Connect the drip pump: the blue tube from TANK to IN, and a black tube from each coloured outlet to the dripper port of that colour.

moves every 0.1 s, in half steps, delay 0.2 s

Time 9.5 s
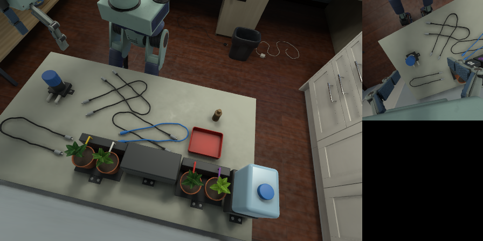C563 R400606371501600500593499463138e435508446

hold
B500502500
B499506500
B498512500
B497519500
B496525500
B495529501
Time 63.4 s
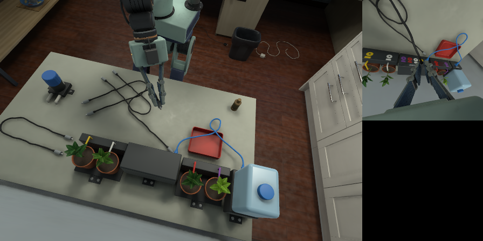C563 R489627334516586452595499531012e464510434

R481552486501530502500
R480556484501532502500
R478560481499534502500
R474562480499534502500
R474566476499530502500
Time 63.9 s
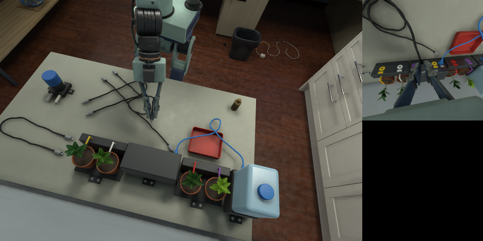C563 R483642330500586450600499500012e479513422

R476572468501522502500
R479564465501512502500
R485540467500506500500
R490518476
R494506490
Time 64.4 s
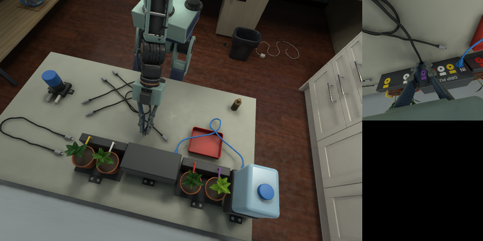C563 R477659321489587451598500479012e494525405

R499502498
hold
hold
hold
R493502496498500501500
R488504490
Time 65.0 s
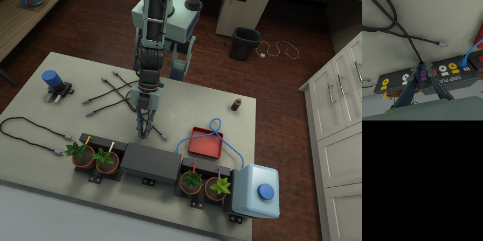C563 R476660319489586451598500478012e493528402

R490506485
R491502481
R495500482
R497500482
R497500481498500499500
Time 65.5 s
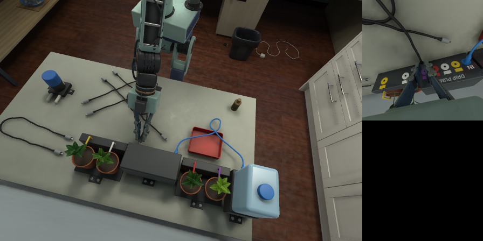C563 R474661315489586450598500478012e492529400

R496498478
R496496476496500501500
R497494472494498500500
R496490463490498499500
R496488455488500499500
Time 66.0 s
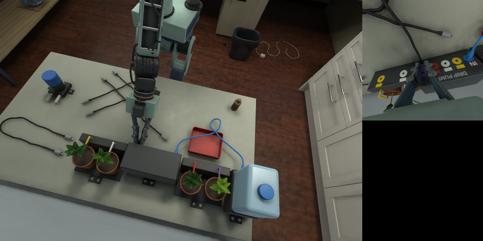C563 R473661311488586450598500478012e491531398

R495486451485500500500
R496486449
R497486451
R496488455
R499492475492500500500
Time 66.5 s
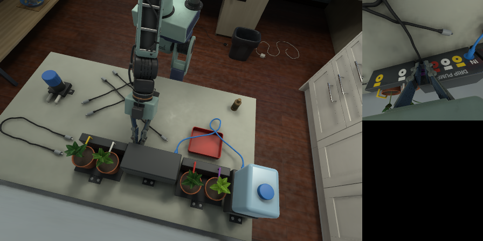C563 R472661310489586449598500478012e489532397

R502498492498500501500
R502500501
R503500503498500499500
hold
hold
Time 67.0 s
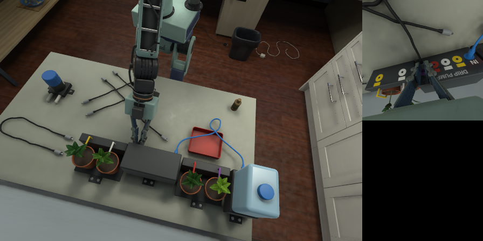C563 R472661310488585449598500478012e490531397

R502500501502500501512
hold
R500500500
hold
hold
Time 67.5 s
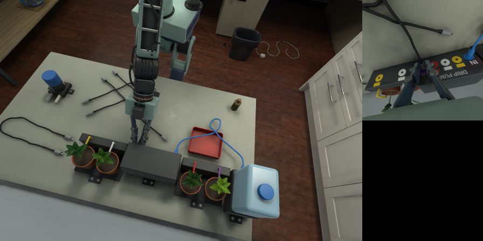C563 R473661310488586450598500478024e490532397

hold
R505482512500494500500
R512464524500486500500
R525464530501470498500
R537476529502452499503
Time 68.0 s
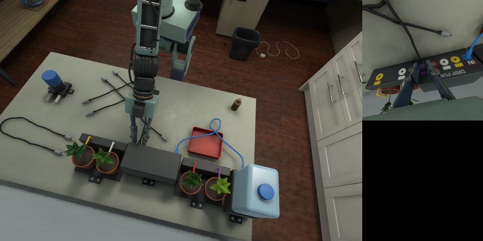C563 R473658311490586449598500481024e489530399

R539486524502442499500
R540494520502440499500
R540502513501436498500
R545506511501432498500
R543506510501432498500
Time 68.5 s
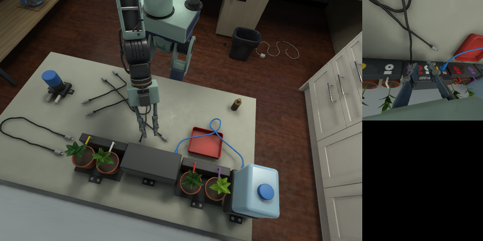C563 R483653318513586452596501528027e465525406

R539508509501438498500
R532512505501450498503
R520514504501468498500
R512514503499482498500
hold
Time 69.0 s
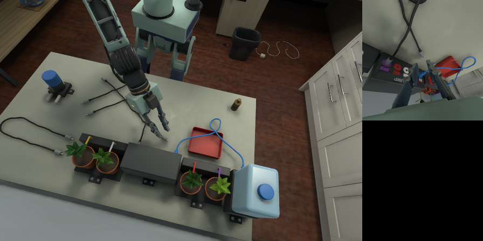C563 R493656320536587466567500574031e434542406

hold
hold
hold
hold
R498516501
R495532503
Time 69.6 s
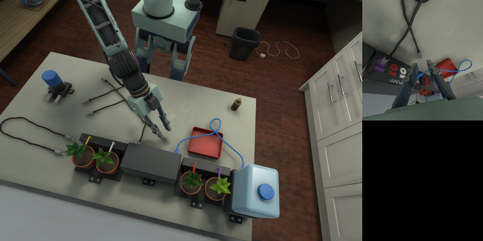C563 R494657321539586468563500577031e431546405

R498544501
R498546501499500498500
R498538501
R498526501
R500514500
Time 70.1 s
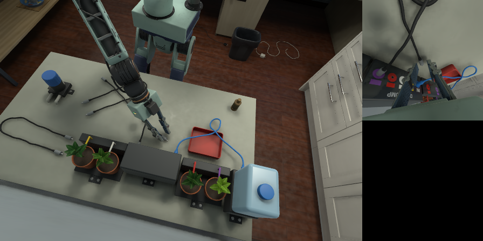C563 R493667321540586468563500577031e430551402

R500504500
hold
R500502500499500502490
R500502500499500502490
R500502500502500501472
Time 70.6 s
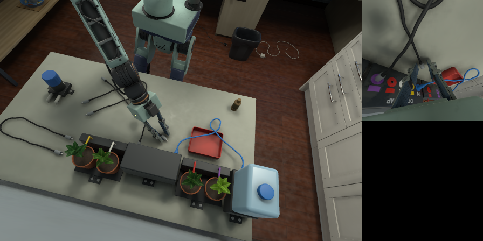C563 R493669321540586467564500577030e430553401

hold
R500502500500500500500
R500500500
hold
hold
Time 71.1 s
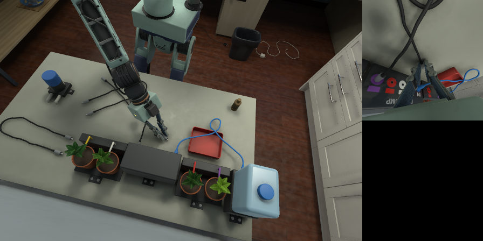C563 R493669321540586467564500577013e430553400

hold
hold
R501476498
R505450497500504500500
R521424498500516500500
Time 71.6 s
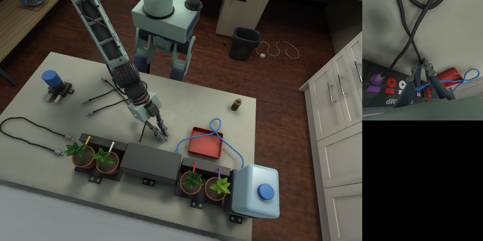C563 R493669321540586468564500577012e430553400

R539414494500530500500
R558430494502540501500
R569456491502544501500e649416503
R574474488501544502500e658438499
R572488487501540502500e649462501
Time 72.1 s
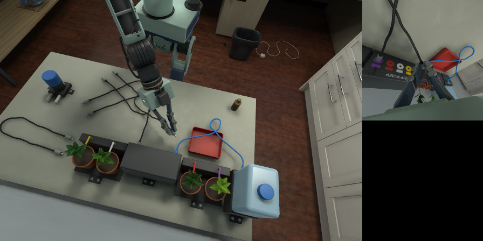C563 R503650320531586459580500559012e446534405

R568496488500538500500e641480502
R572500489500536500500e634492505
R579502487500538500500e632504504
R585506485499540502500e624518504
R594512483499542502500e622532501
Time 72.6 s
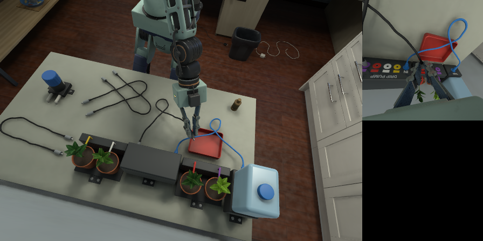C563 R522648316514586452596500527012e485524405

R606518478499550502500e624550496
R603528473500550500500e613568484
R578546468500538500500e586578475
R541552464498522499500e552570469
R510538465499510498500
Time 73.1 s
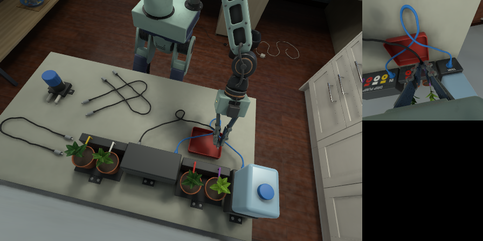C563 R548653310492587451599501484012e517535403

R494520471
R492508485
hold
hold
hold
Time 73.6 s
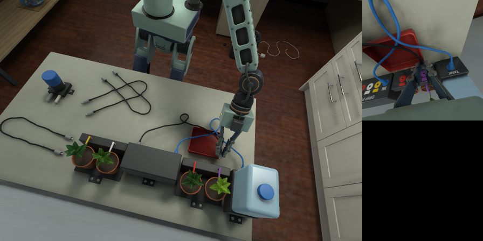C563 R550660303489587452597500477012e523547397

hold
R493502496498500501500
R486502490
R487502486
R489502480
R495502480
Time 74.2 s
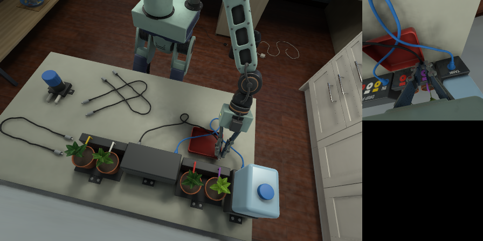C563 R549660302488586450597500477012e523547397

R497500481
R497498481498500499500
R495498482
R491498479496500501500
R491496473494500500500
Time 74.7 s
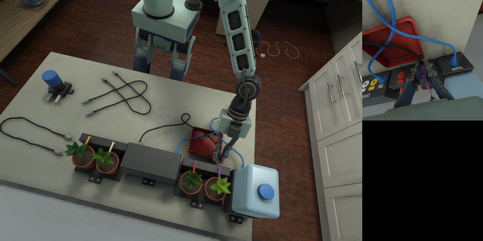C563 R547660297488586450597500477012e521549394

R489494466494502500500
R484492460492502500500
R483492456
R483492458489500501500
R483492458
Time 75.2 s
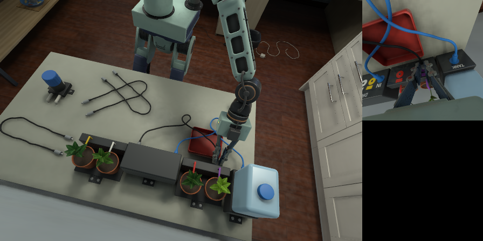C563 R546660294488586450597500476012e520551392

R484492460
R492496477494500500500
R498500491498500501500
R501500498500500500500
R500502500
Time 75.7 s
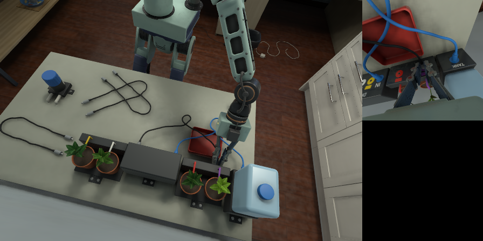C563 R546660294488586450597500477012e520551392

R500502500
hold
hold
R501502502
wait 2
R501502502502500501512
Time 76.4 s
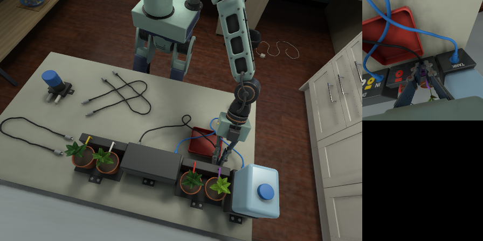C563 R546660294488586450597500477012e520551393

hold
R501498498
hold
hold
hold
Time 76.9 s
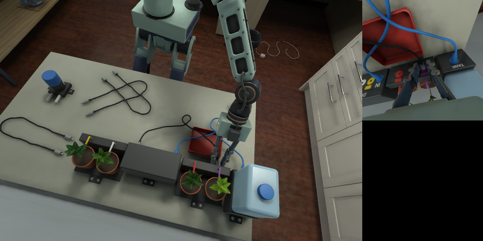C563 R546660294488586450597500477024e520551392

R496482515500502500500
R486462534500508500500
R464456554500520500500
R436468571500534500500
R414480577500544500500
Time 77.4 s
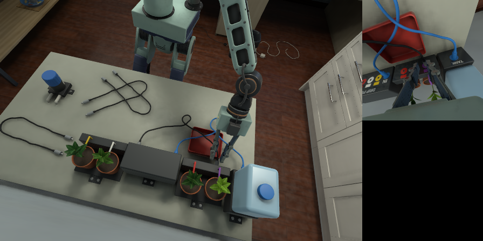C563 R544655299486586451596500472024e520546395

R403490579502548501500
R398498575502548501500e492468529
R396502574502550501503e490474522
R396502574501552502500e488478520
R398500573501550502500e487480515
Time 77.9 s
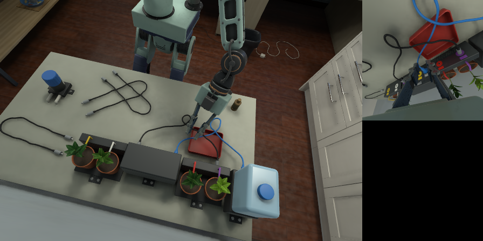C563 R520651320468586460577499436024e520533407

R396500572502550501500
R396500572502550501500
R396502572502550501500
R396502572502550501500
R394500574500550500500
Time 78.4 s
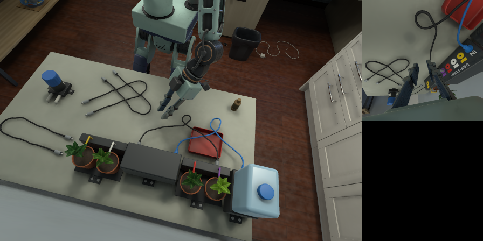C563 R492652340454586480540500408027e516527412

R394500574500550500500
R394500574502550501500
R397502571502548501500
R397502571502548501500
R394500574499548502503
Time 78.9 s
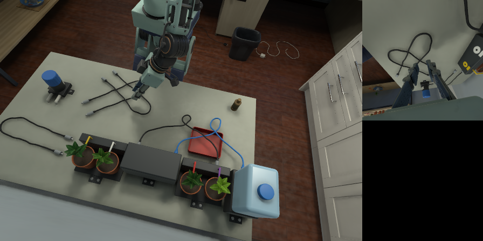C563 R463652361450587503494500400027e508523412

R394500574499548502500
R396502572500548500500
R402508568502546501500
R412512560502540501500
R440518541500526500500e459514476
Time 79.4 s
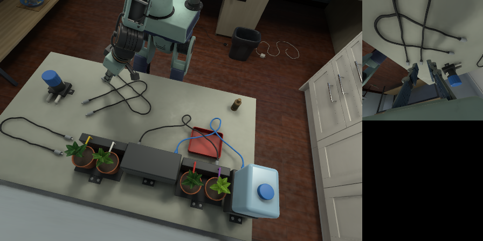C563 R435653381457587525450500413030e496523409

R469522520499512502500e476514481
R490514507499504502500e493510488
hold
R500500500500500500500
hold
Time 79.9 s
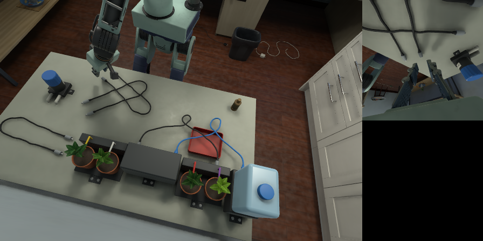C563 R423657388462587532436500424030e487526403

hold
hold
R502514499497500497500
R502532499495500495500
R502544501495500495500
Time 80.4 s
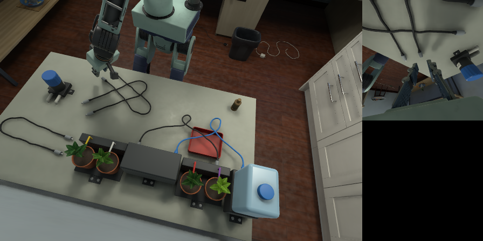C563 R423657388462587532436500423030e487526402

R504548499495500495500
R502540501
R500528500
R500514500
hold
